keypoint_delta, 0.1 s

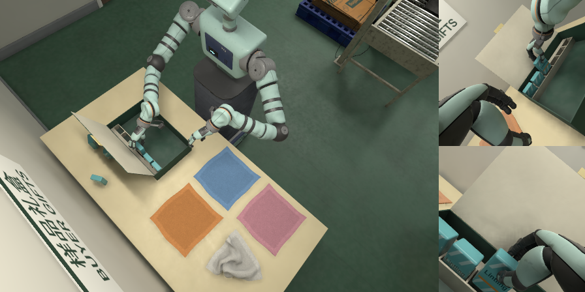R -309 1145 497, -5 96 -28, -67 -24 -70, 20, tips 13 23 105, 18 56 105, 4 56 105. L -26 1055 489, -15 99 -9, 84 17 52, 43, tips 13 -11 104, 18 -67 105, 3 -67 105. Base. Camera 1257, 7 91 41, 100 -7 0

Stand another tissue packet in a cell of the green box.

R500505500491496490511503511t500507498i500496499m500498499 L500500500496499498504501502t500500500i500500500m500500500 B500500500
